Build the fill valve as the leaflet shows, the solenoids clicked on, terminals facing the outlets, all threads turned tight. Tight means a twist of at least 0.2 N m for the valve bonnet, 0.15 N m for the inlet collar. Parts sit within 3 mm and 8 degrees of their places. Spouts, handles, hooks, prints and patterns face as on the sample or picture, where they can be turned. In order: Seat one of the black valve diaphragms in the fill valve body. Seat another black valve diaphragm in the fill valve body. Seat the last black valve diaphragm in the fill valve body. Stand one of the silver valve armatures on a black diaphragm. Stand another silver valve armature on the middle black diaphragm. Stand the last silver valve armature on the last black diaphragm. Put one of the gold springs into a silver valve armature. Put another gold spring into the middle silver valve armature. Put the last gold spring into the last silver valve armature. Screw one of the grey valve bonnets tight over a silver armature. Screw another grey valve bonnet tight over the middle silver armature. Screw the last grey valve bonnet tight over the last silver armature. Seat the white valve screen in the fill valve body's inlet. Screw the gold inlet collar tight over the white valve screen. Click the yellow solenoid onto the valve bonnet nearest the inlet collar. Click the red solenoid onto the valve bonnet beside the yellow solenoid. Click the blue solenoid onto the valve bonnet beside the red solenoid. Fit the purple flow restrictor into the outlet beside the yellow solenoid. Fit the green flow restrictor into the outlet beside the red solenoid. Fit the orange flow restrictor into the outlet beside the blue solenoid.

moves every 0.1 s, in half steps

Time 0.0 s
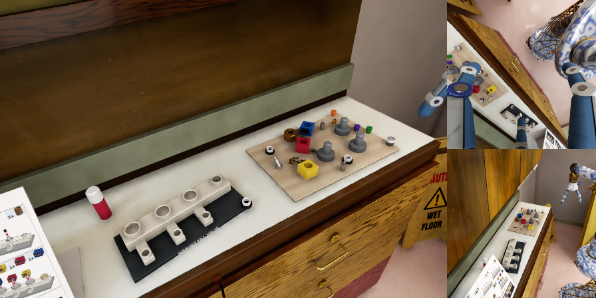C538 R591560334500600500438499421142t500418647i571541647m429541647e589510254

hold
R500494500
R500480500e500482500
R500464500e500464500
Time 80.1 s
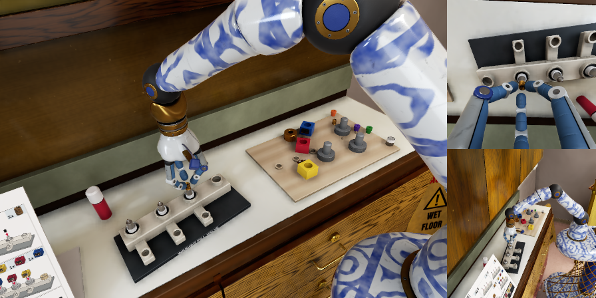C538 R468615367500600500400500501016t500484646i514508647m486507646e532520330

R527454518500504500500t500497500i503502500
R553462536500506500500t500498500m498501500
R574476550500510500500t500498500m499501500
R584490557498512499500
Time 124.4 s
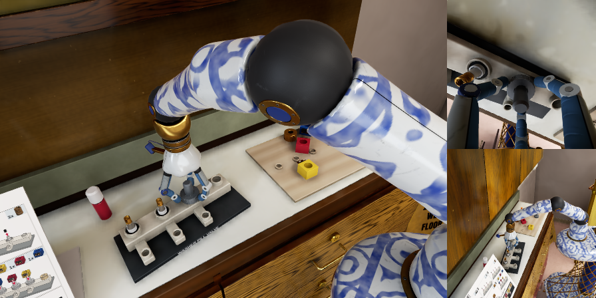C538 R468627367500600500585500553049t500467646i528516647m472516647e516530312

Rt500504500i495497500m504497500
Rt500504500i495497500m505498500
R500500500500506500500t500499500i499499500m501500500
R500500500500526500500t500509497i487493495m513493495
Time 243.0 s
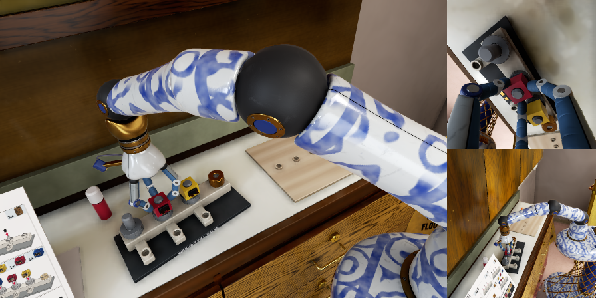C538 R451619357504600494543503590037t500470646i517510644m474516645e513536316

R508456503500498500500t500495500i506503500m496502500
R517448512500496500500t500496501i510506502m496501501
R542456532500492500500t500493501i514507502m493503501e523468502
R565470549499488502500t500496501i511506502m496502502
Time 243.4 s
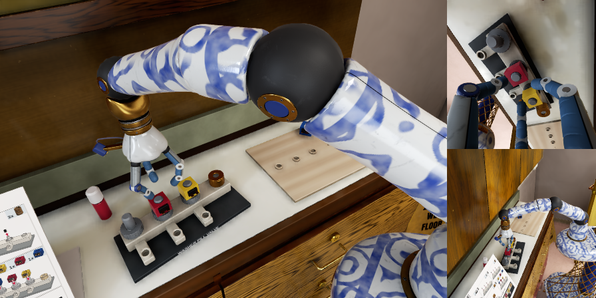C538 R456609361504600495540503592050t500465646i525515645m470518645e517531316

R579484558499486502500m497501501
R584494562500484500500i504502501
R583502564500480500500
R585504564502478501500
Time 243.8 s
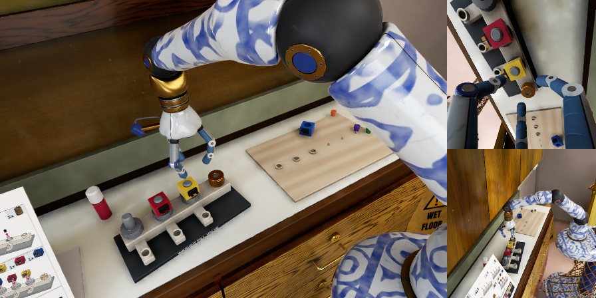C538 R471607372503600495530504595059t500462647i532518647m467519646e525522320

R589504566502478501500
R587504565500478500500
R585504566500476500500
R585504564502474501500
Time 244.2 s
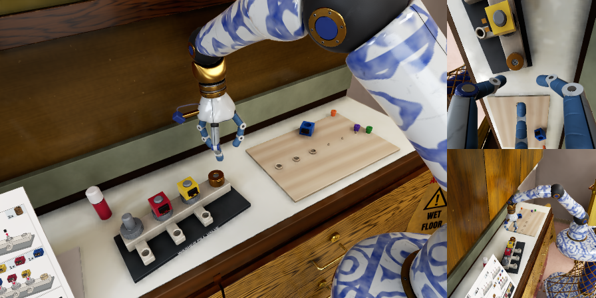C538 R492608388502600496510504599059t500462647i532519647m467519646e533518327

R588504563502474501500
R588504563502474501500
R587504567502474501500
R585504564502474501500
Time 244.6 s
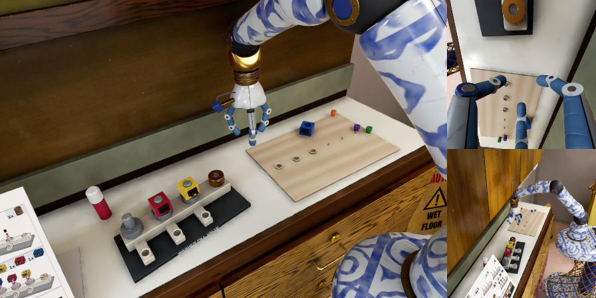C538 R511609403502600497490503599059t500462647i532519647m467519646e541517335

R585504564502476501500e527508537
R585504564502476501500e526510539
R587504565502476501500e531512543
R587504565500476500500e533514546
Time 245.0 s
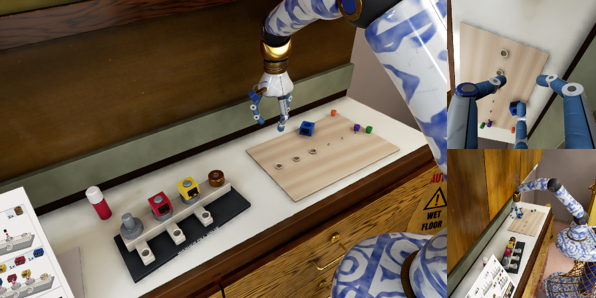C538 R528610415501600498474502597059t500462647i532519647m467519646e547519344

R586504563502478501500e534518546
R584510562502480501500e534522546
R580518561502482501500
R575528557502484501500
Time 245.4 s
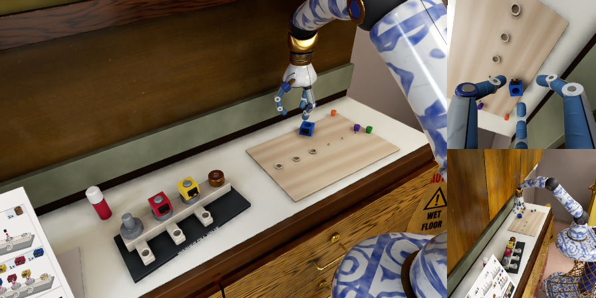C538 R547612429500600499459501591059t500462647i532519647m467519646e555524355

R562544546502486501500
R545556533502488501500
R525550519503492499500
R511534506
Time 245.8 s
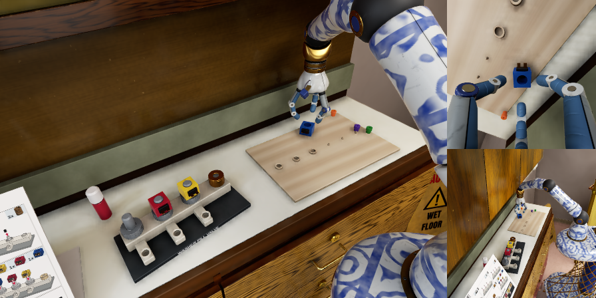C538 R559623439500600499449501586059t500462647i532519647m467519646e560531363

R500516500500498500500
hold
R500500500
hold
hold
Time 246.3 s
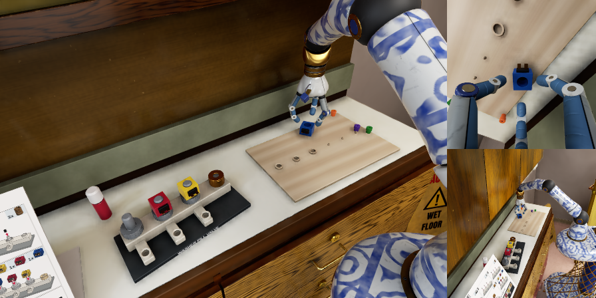C538 R559625439500600499448501586059t500462647i532519647m467519646e560532364

hold
R498506499
R498514499502502501500
R498522499
R498526499
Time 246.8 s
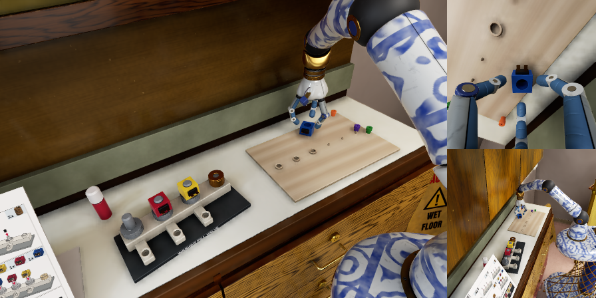C538 R559628439500600500449500586059t500462647i532519647m467519646e560533364

R498524499
R500518500t500503500i497499500m502499500
Rt500505500i495497500m504498500
R500502500t500505500m504498500
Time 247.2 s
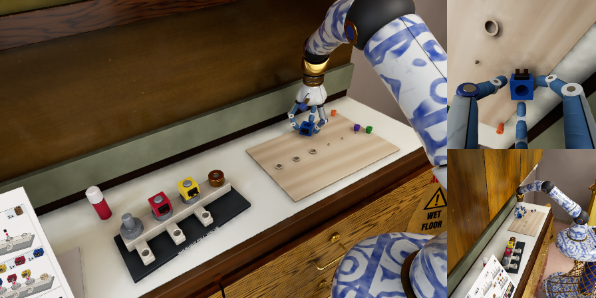C538 R559632439500600500449500586055t500465647i530518647m469518646e559534365

Rt500505500i495497500m504498500
Rt500505500i495497500m504498500
R500500500500498500500t500505500i495497500m504498500
Rt500501500i499500500m504498500
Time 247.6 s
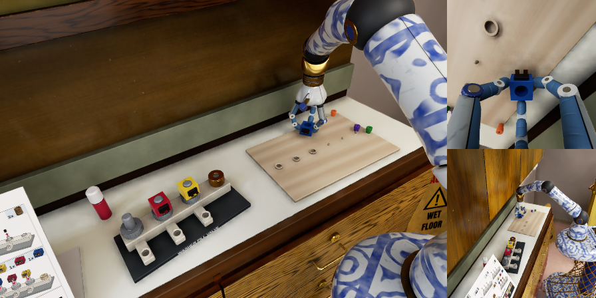C538 R559632439500600500449500586046t500470647i526515647m473516646e559534365

Rm504498500
Rt500499499m504498500
Rm504498500
R500500500500498500500m504498500
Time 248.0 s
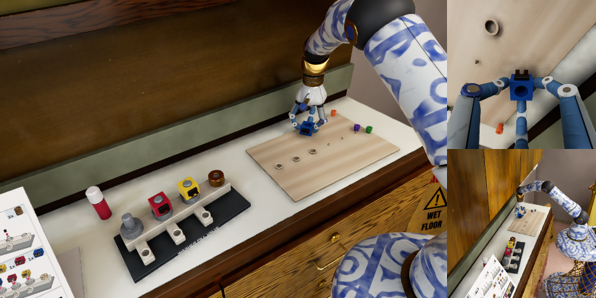C538 R559632439500600500448500586042t500469646i526516647m478513646e559534365

Rm504497500
Ri498498499m501499500
Rt500512496i484490493m514492493
Rt500523491i471483484m526485483
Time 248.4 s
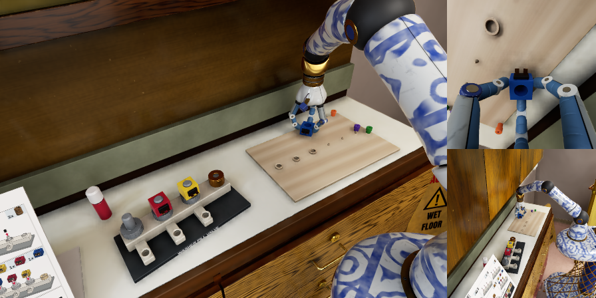C538 R559632439500600500448500585041t500469646i526515647m480512647e559534365

Rt500529486i465479476m533481475
Ri466480477m531482477
hold
Ri467479478m530483479
